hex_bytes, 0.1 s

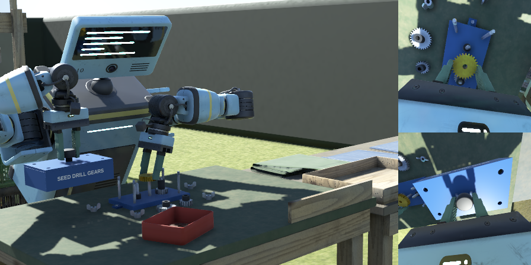R -356 311 1702, 0 100 2, -75 1 -66, 35. L -157 411 1887, -22 96 -20, -66 1 75, 51. Base. Camera 490, 0 15 99, 100 2 0

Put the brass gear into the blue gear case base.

800800800800800800C567FD7F480D8008008009F4800800800
